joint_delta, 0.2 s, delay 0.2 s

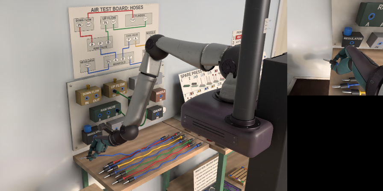R joints -1 90 23 88 0 -45 18, 578 239 906, 20 55 -81, 96 -27 5, 1, tips 16 35 124, 16 58 125, 7 45 63, -10 43 56, -22 42 51. Torso joints 965. Base. Camera -405 790 1604, 71 -61 -35, -66 -75 0

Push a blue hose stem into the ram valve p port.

R457458518572759321454499t502517493i503483493m500500500r500500500l501499501 B500500500
